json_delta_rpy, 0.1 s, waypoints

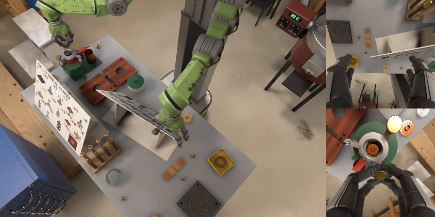R 516 -440 177, 0 0 -100, 70 -71 0, 0, tips 19 -5 145, 18 7 146, -18 6 145, -18 -5 145. L 503 331 313, 0 0 -100, 0 -100 0, 126, tips 18 74 147, 18 -74 147, -18 -74 147, -18 74 147. Base. Camera 764 528 1188, -32 -29 -90, -71 70 3

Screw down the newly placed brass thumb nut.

{"right": {"position": {"x": -0.2, "y": 0.9, "z": 0.9}, "rotation": {"roll": 0.1, "pitch": 0.0, "yaw": 53.9}, "grip": 0.11, "thumb": {"thumb_x": 0.2, "thumb_y": -9.7, "thumb_z": 2.1}, "index": {"index_x": 0.0, "index_y": 8.8, "index_z": 1.6}, "middle": {"middle_x": 0.0, "middle_y": 9.3, "middle_z": 1.5}, "ring": {"ring_x": 0.0, "ring_y": -9.6, "ring_z": 1.3}}, "left": {"position": {"x": -0.2, "y": 0.9, "z": -0.2}, "rotation": {"roll": 0.0, "pitch": -0.1, "yaw": 0.0}}, "base": {"forward": 0.1, "left": -0.4, "turn_left": 0.0}}
